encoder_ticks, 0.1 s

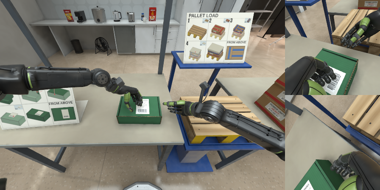R joints 44 60 -56 123 45 -50 147, 496 -139 125, 37 87 -31, 59 -48 -65, 65, tips 15 8 124, 21 87 125, 4 89 125, -13 88 121, -27 88 109. L joints 107 37 -116 101 118 -35 14, 460 34 143, -34 -26 -90, -73 68 8, 42, tips 15 -19 124, 21 -75 125, 4 -75 125, -12 -75 122, -27 -78 110. Torso joints 381. Base. Head 0 43. Camera 105 -1 555, 73 0 -68, 0 -100 0
2553,2736,1411,3450,2561,1483,3718,65,15,8,124,21,87,125,4,89,125,-13,88,121,-27,88,109,3261,2471,730,3193,3393,1648,2212,42,15,-19,124,21,-75,125,4,-75,125,-12,-75,122,-27,-78,110,381,0,0,2048,2047,2537

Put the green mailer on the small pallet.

2552,2735,1410,3449,2559,1484,3718,46,15,16,124,21,78,125,4,77,125,-13,79,121,-27,80,109,3271,2530,705,3221,3402,1693,2309,42,14,-19,124,21,-75,125,4,-75,125,-12,-76,122,-27,-78,110,382,0,0,2048,2048,2537
